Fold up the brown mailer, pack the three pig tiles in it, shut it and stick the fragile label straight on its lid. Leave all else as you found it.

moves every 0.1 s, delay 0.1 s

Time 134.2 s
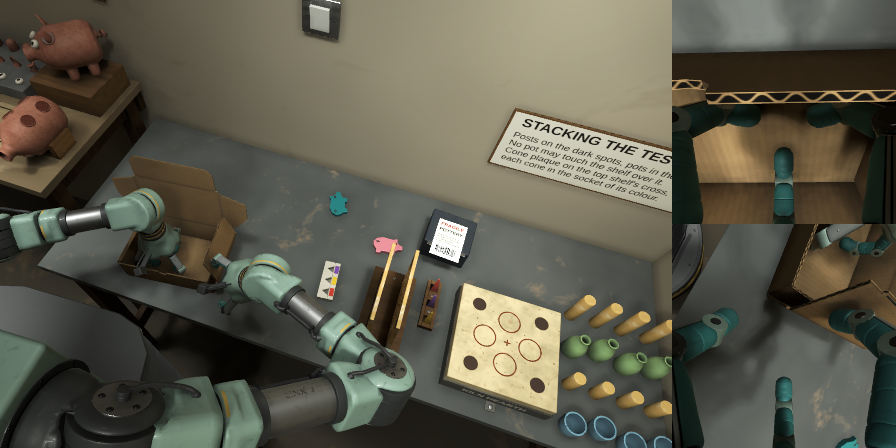C557 R450735362454581536528474593086t500448647i544526647m456526647e523675290 L406758386501600500404501472043t500529632i526486632m474485632e339694363

R482506506502495511500 Li505493505
R483507506502495511500i502500500
R484508506502494512500
R484507506501494512500
R485506506501494511500 Li505492506
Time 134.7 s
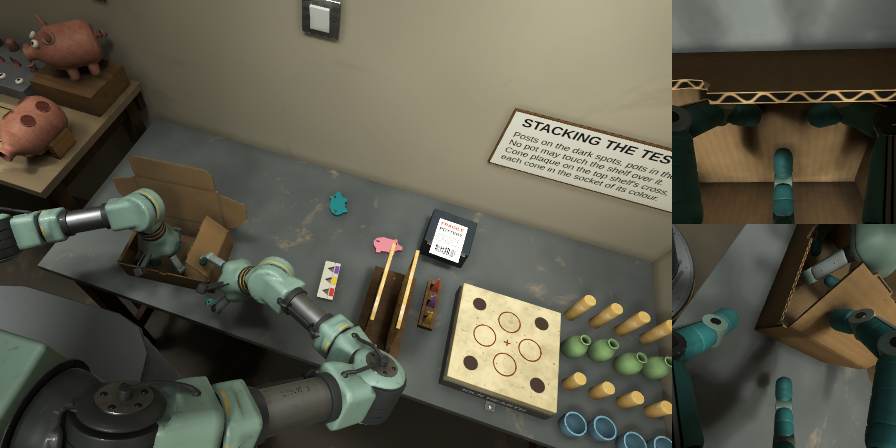C557 R441738364435569534525477594086t500448647i544526646m456526647e520680292 L406758386501600501404501472044t500530632i526486632m473484632e339695363

R486506506501494510500 Lm495495505
R486505506501494510500 Li505491506
R487504505501499508500
R490503504501508505500 Lm495496505
R493502504501515502500 Lt500507504i506490505
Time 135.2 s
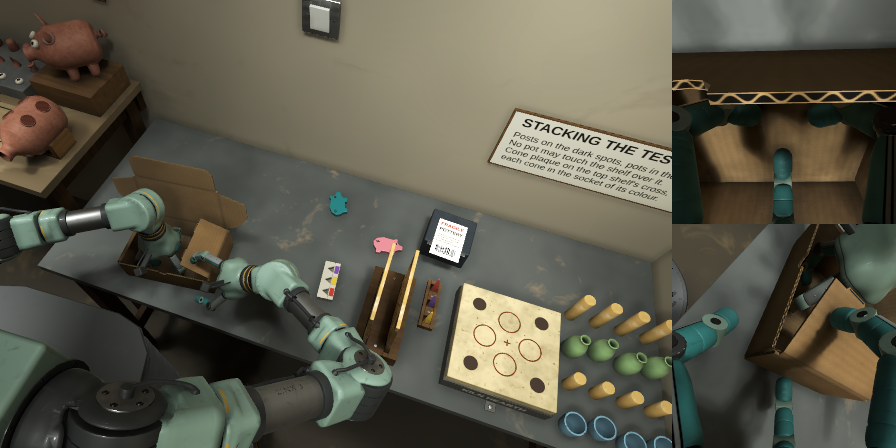C557 R435740366424558530521479595087t500448647i545526646m456526647e516685293 L406758386501600501404501472044t500530632i526486632m473483632e339695363

R495500504501518501500 Lm495497505
R494499504500518500500
R494499504499518500500i498500501
R493499505499518499500 Li506490505m496497505
R495500506498518498500i497500501 Lm496497505
